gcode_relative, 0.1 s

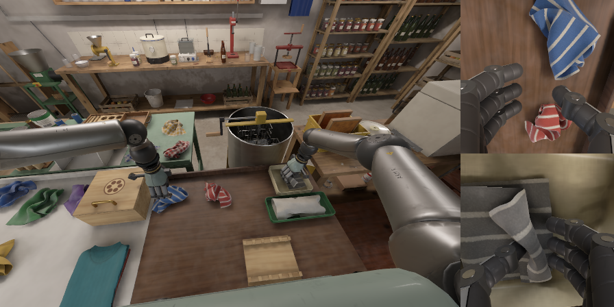R 606 -400 37, -2 16 -99, -15 98 16, 20, tips 0 -20 145, 23 18 147, 0 18 147, -23 18 147. L 507 232 186, -1 0 -100, 100 -1 -1, 32, tips 0 26 145, 23 -24 147, 0 -24 146, -23 -24 147. Base. Camera 136 -9 775, 68 -7 -73, -11 -99 0

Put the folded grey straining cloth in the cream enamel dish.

T1 G91 G1 X-0.2 Y0.7 Z-0.2 A0.6 B0.2 C0.0 S20.5
T2 G91 G1 X0.0 Y0.0 Z0.0 A0.0 B0.0 C0.0 S32.2
